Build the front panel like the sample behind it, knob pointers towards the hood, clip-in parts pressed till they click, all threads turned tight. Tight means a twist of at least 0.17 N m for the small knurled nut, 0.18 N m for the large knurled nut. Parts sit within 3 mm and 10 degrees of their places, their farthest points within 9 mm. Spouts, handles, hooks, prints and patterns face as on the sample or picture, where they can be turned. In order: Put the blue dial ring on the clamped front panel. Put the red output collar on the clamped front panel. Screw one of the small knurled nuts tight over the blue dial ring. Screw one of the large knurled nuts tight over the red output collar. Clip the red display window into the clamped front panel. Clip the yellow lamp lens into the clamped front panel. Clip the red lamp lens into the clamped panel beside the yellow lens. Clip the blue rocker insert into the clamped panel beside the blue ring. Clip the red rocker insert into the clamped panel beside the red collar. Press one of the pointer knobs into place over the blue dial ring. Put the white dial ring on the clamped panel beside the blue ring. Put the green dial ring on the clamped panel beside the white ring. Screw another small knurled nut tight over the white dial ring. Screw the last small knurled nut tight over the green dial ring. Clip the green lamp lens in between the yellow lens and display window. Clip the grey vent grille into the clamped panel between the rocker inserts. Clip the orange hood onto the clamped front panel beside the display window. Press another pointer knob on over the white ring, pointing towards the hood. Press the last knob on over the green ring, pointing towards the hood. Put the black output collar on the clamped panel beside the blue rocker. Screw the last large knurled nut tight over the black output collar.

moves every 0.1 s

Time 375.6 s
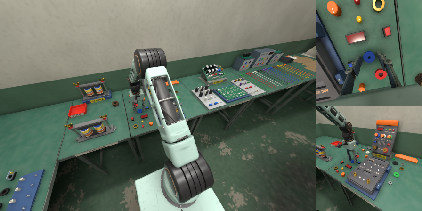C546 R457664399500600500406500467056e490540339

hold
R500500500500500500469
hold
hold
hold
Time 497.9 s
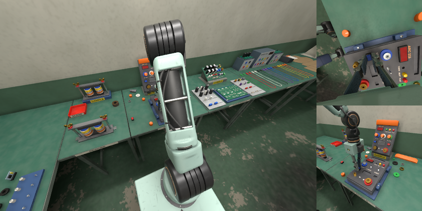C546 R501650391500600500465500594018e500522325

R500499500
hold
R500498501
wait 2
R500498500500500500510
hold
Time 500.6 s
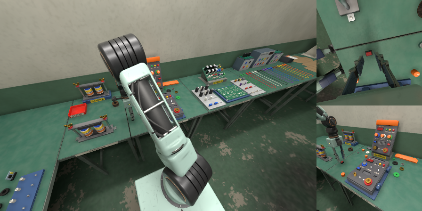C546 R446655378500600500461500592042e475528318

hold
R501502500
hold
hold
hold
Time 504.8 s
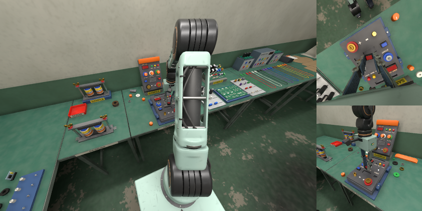C546 R519640398500600500401500488026e519521326

R534507510501483500500
R529510508500485500500
R518512505500490500500
R507511502501495500500
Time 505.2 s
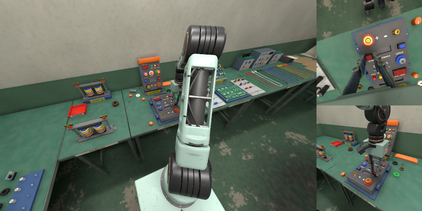C546 R531644402499600500406499467026e526525330

R502506500
hold
hold
hold
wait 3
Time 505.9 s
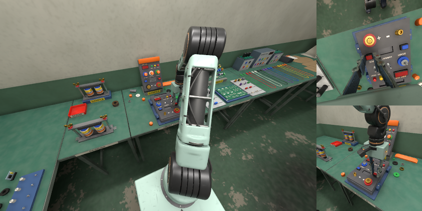C546 R532646402500600501406500466026e526525330

R500503501
R500505501
R500507501
R500508500
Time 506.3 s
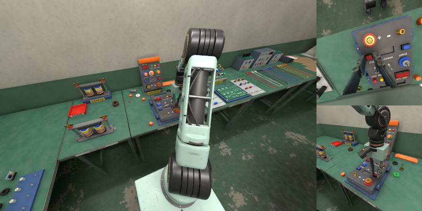C546 R532648402500600501406500466026e526526331

R500509500
R500510499
R500510500
R500515500
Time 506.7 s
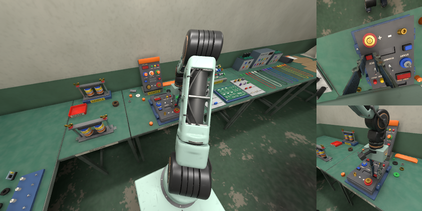C546 R532650403500600501406500466026e527527333

R500517500
R500518500
R500518500
R500519500
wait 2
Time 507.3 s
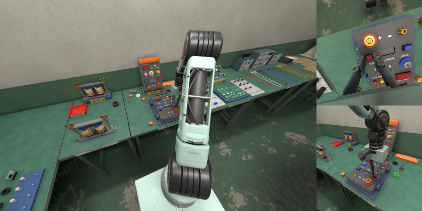C546 R532650403500600501406500466026e527528334

R500512500
R500505500
R500502500499500500500
R500500500
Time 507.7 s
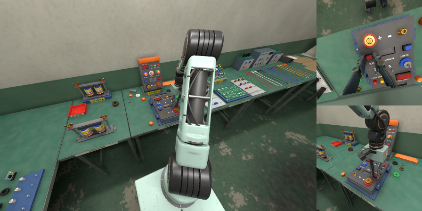C546 R532650402500600501406500466026e526527332

R500499500
R500498500
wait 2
R500498500499500500510
hold
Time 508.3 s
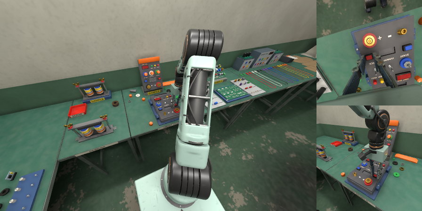C546 R532649402500600501406500466029e526527332

hold
hold
hold
hold
hold
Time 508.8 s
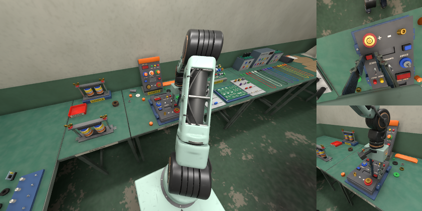C546 R532649402500600500406500466036e526527332

R499493500
R496484498
R484479488
R471480478
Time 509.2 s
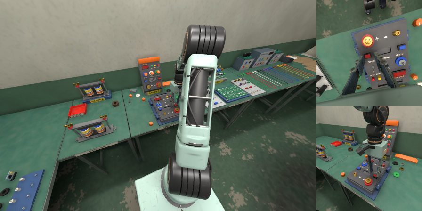C546 R529643400500600500406500466037e524523328

R463486472
R459493469500500500505
R457499468
R457502469
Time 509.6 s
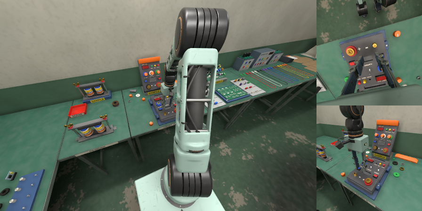C546 R514640389500600501406500466042e517515318

R457505469
R458508469499500500500
R460514470
R462519472
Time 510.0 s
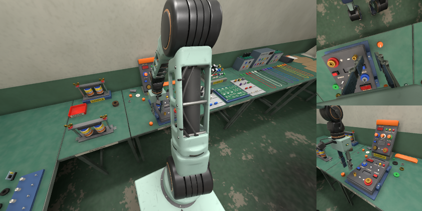C546 R493644374500600501406501466042e510513313

R470524477
R479526484
R489522492
R496514497
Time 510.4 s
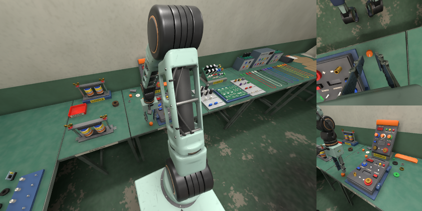C546 R483654366500600500406500466042e504515316

R500507499
hold
hold
hold
hold
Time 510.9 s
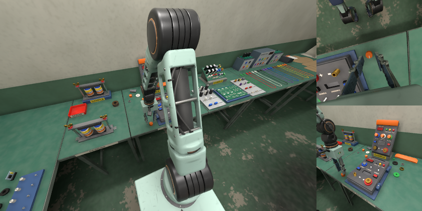C546 R483656366500600500406500466042e503516317

R500507501e502504506
R501513501
R501515501
R500512500
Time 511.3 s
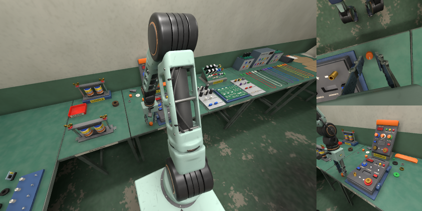C546 R483660366500600500406500466042e503518321

R499506500
hold
hold
hold
R500500500500500500470
